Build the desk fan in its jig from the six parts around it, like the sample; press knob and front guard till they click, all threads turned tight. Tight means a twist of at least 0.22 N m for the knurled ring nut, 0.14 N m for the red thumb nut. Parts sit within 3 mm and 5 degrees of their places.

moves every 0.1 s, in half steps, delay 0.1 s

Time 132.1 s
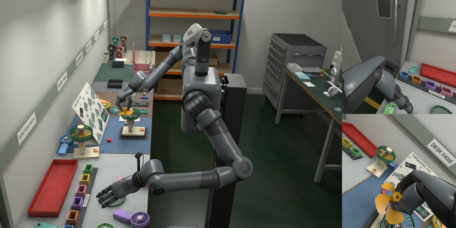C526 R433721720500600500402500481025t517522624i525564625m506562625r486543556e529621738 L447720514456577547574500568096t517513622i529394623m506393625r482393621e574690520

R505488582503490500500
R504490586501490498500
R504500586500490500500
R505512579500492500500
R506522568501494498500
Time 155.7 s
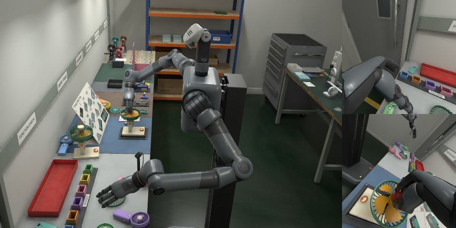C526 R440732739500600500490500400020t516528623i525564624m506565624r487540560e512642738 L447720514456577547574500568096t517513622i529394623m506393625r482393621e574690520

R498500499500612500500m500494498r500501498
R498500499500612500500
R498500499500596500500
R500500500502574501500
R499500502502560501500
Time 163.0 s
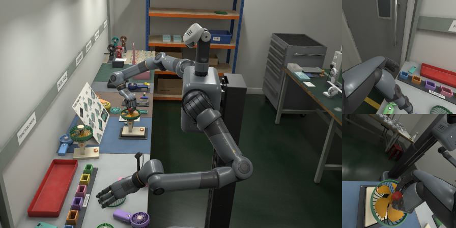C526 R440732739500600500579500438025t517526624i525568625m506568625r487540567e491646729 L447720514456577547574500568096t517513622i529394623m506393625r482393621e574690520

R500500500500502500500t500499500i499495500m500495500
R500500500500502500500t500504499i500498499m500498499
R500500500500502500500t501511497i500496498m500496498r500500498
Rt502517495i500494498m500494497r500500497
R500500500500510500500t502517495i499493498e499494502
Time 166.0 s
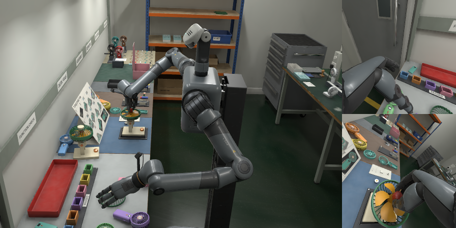C526 R440732739499600500544501590019t517528623i525564624m506564624r486543556e506641736 L447720514456577547573500568096t517513622i529394623m506393625r482393621e574690520

hold
hold
R497500500500500500500
hold
hold
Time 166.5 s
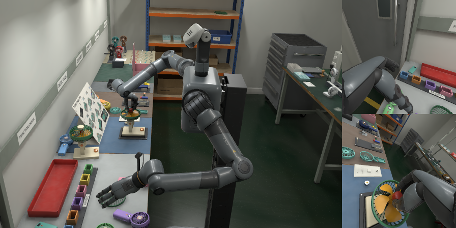C526 R440732739500600500567500575019t516528623i525564624m506564624r486543556e502644735 L447720514456577547574500568096t517513622i529394623m506393625r482393621e574690520

Rt502512497i500494498m500495498
R499500502499498502500t501504499i500498499m500498499
Rt500499500i500501500m500501500
R499500502500490500500t500499500i500501500m500501500
R500502500500454500500t500498500i500502500m500502500
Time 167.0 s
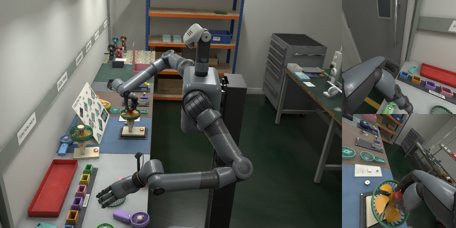C526 R440732739500600500566500575021t516527623i525565624m506565624r486543556e502644735 L447720514456577547574500568096t517513622i529394623m506393625r482393621e574690520

R500502500500416500500t500498500i500503500m500502500
R501500498500398500500t500494500i501506500m500506500r500499502
R501498498500394500500r500498505
R501498498499394502500r500497506
R501500498499394502500r500498507
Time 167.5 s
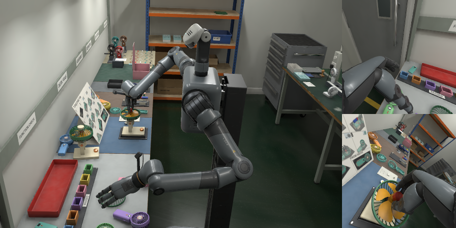C526 R439732739501600500500500600032t516522623i526571624m506571624r487542558e513638739 L447720514456577547574500568096t517513622i529394623m506393625r482393621e574690520

R501502498500394503500r500499505
R501500498500394503500r500500504
R503500500499392502500
R503500500499392502500
R502500501499394502500r500500501
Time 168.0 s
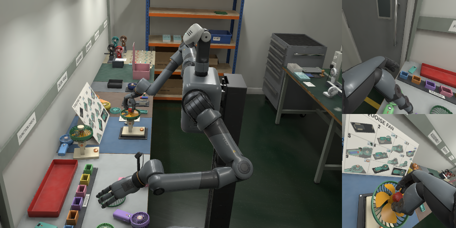C526 R439732738500600501416500555035t516521623i526572624m506573624r487540566e529627739 L447720514456577547574500568096t517513622i529394623m506393625r482393621e574690520

R500498503499394502500
R500498503500392500500
R500500503498394499500
R500500503498394499500e455534503
R500500503498394499500
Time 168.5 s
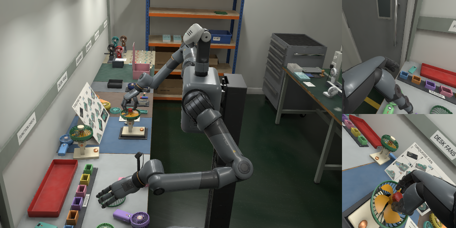C526 R440732738500600501405500469035t516521623i526572624m506573624r487540567e528629740 L447720514456577547574500568096t517513622i529394623m506393625r482393621e574690520

R496496502500394500500
R499500502500394500500
R499500502500394500500
R498498503498394499500
R496498502500392497500
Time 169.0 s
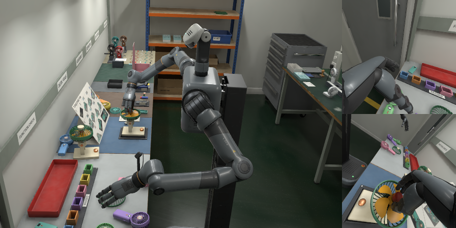C526 R441733738499600501474500403035t516521623i526572624m506573624r487540567e511641738 L447720514456577547574500568096t517513622i529394623m506393625r482393621e574690520

R496498499501394498500
R496498499503394500500e425508463
R496498499500400500500
R496496499501436498500
hold
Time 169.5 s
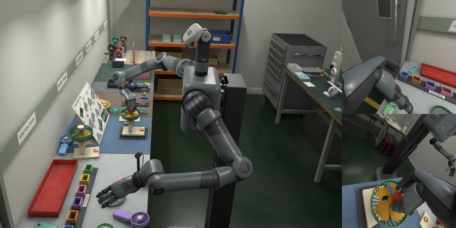C526 R440732739500600499572500431035t516521623i526572624m506573624r487540567e492647729 L447720514456577547573500568096t517513622i529394623m506393625r482393621e574690520

hold
R499500502500500500500
R499500502
hold
Rt500503500i500498500m500498500
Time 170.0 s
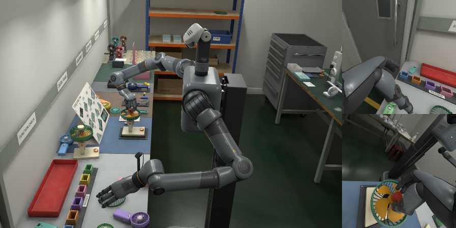C526 R440732739500600500579500439035t516521623i526572624m506573624r487540567e491647728 L447720514456577547574500568096t517513622i529394623m506393625r482393621e574690520

R501500498500502500500t500505500i500496500m500495500
hold
R500500500500502500500t500504500i500496500m500495500
Rt500504500i500496500m500495500
R498500499500502500500t500504500i500496500m500495500
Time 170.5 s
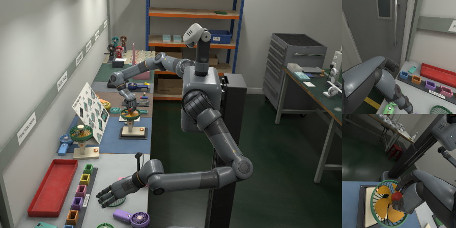C526 R440732739500600500579500438027t516525623i525569624m506568624r487540567e491647728 L447720514456577547574500568096t517513622i529394623m506393625r482393621e574690520

Rt500499500i500496500m500495500
R500500500500502500500t501500500i500501500m500499500
Rt501507498i500498499m500498498r500500499
R499500502500502500500t501514497i500496499m500496498r500500497
R500500500500510500500t501512497
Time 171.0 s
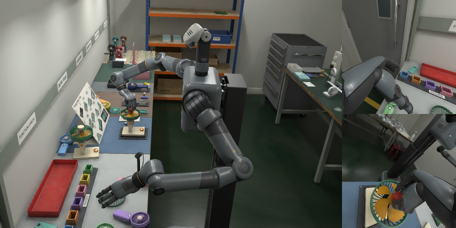C526 R440732739500600500578500437023t517525624i525566625m506564625r487540567e491647728 L447720514456577547574500568096t517513622i529394623m506393625r482393621e574690520

R501500498500546500500t501510498i500495499m500495498r500500497
R501500498500584500500m500494498r500500497
R501500498499602502500t501510498r500500497e560484533
R501500498499604502500t501512497i500494498m500494498r500500497
R501500498500606500500t501514496i499493498m500493498r500500497
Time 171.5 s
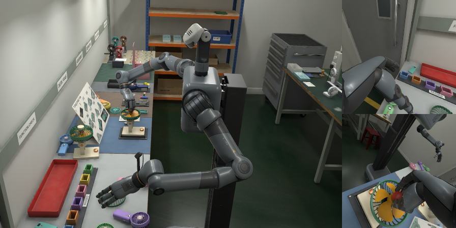C526 R440732739500600500535500406020t517528623i525565624m506564624r487540562e499646733 L447720514456577547574500568096t517513622i529394623m506393625r482393621e574690520

R500500497500606500500
R500500497499606502500r500501497
R500500497499606502500
R498500499499606502500
R498500499500606500500t502515496r500501499
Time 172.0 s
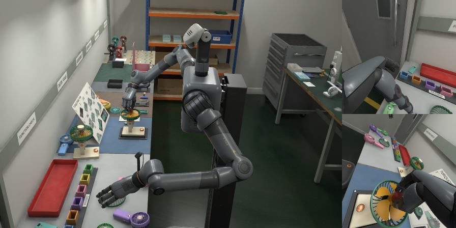C526 R440732739501600500449500414020t516528623i525564624m506564624r487541558e520635740 L447720514456577547574500568096t517513622i529394623m506393625r482393621e574690520

R498500499500604500500
R497500498502606501500
R496500499502606501500
R496500499500606500500
R496502499501604498500
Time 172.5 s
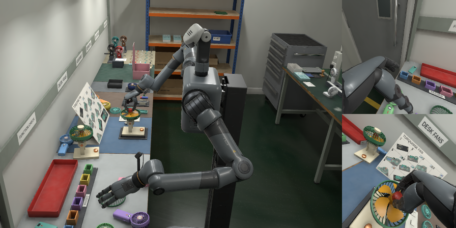C526 R440732738500600500400500505020t516528623i525564624m506564624r487542557e531626739 L447720514456577547574500568096t517513622i529394623m506393625r482393621e574690520

R496502499501604498500
R497502500501606498500
R496502502501606498500
R496502502501604498500
R496502502501604498500e426540491
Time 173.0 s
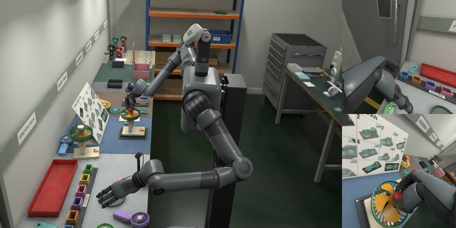C526 R440732738500600499449501586020t516528623i525564624m506564624r487542557e523631740 L447720514456577547573500568096t517513622i529394623m506393625r482393621e574690520

R496502502501606498500
R496502502501602498500
R497502500501576498500
R497500500501550498500
R497500500500538500500
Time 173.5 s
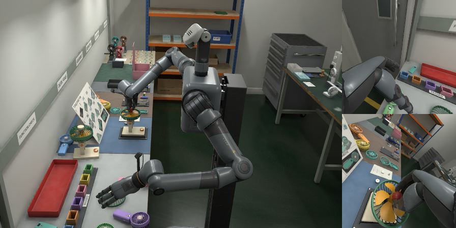C526 R440732739500600500536500593019t516528623i525564624m506564624r487542557e507640737 L447720514456577547573500568096t517513622i529394623m506393625r482393621e574690520

R497500500500534500500
R497500500500534500500
R497502500500532500500
R497502500500520500500
hold
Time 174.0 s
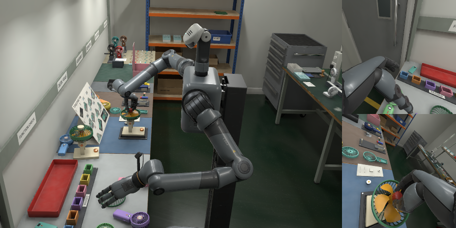C526 R440732739500600500564500577019t516528623i525564624m506564625r487542557e502644735 L447720514456577547574500568096t517513622i529394623m506393625r482393621e574690520

hold
Rt502511497i500496499m500494498r500501500
R499500502500498500500t501504499i500499499m500498499r500501500
Rt500499500i500501500m500501500r500499500
R499502502500492500500t500499500i500501500m500501500r500499500
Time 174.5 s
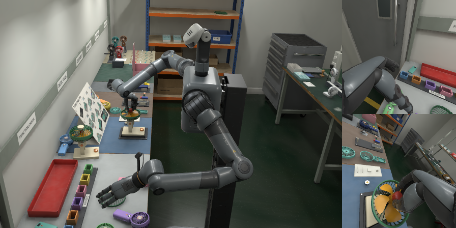C526 R440732739500600500566500575021t516527623i525565624m506565625r486543557e502644735 L447720514456577547574500568096t517513622i529394623m506393625r482393621e574690520

R499502502500454500500t500498500i500502500m500502500
R500500500500416500500t500498500i500502500m500502500e542470514
R501500498499398502500t500494500i501506500m500507500r500500502
R501498498499394502500r500499505
R502500497502392501500t501496500r500499505
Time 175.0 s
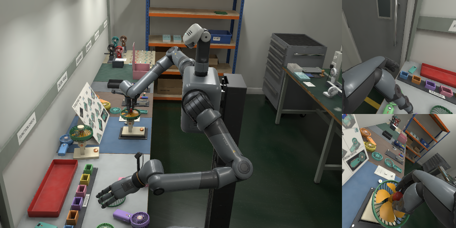C526 R439733739500600500511500599030t516523623i526569624m506570625r487542558e509639737 L447720514456577547574500568096t517513622i529394623m506393625r482393621e574690520

R501500498500392503500t501499500r500499506
R501500498499394502500r500499505
R503500500500394500500r500500504
R503500500499394502500m500499500
R502500501499394502500r500500501
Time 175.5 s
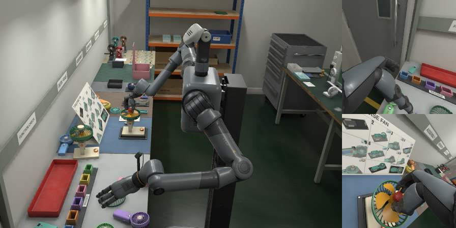C526 R439733738501600501422500563035t517521623i526572624m506573625r487540566e526629740 L447720514456577547574500568096t517513622i529394623m506393625r482393621e574690520

R502498501499392502500r500500501
R500498503499392502500
R502500504499394502500
R500500503498394499500
R500498503498394499500
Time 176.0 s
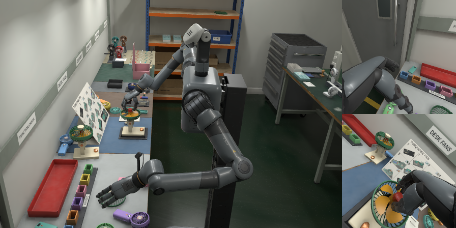C526 R440733738500600501405500469035t517521623i526572624m506572625r487540567e530627739 L447720514456577547574500568096t517513622i529394623m506393625r482393621e574690520

R500498503500394500500
R498500503500394500500
R498500503498394499500
R496498502498394499500
R496498502500394500500
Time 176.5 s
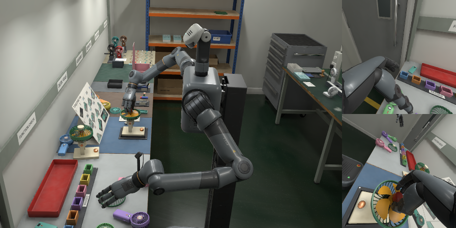C526 R441733739500600500474500403035t517521623i526572624m506572625r487540567e516640739 L447720514456577547574500568096t517513622i529394623m506393625r482393621e574690520

R496498502500394500500
R497498500501394498500
R496498499501394498500e423506459
R494498501501402498500
R494496501502438501500
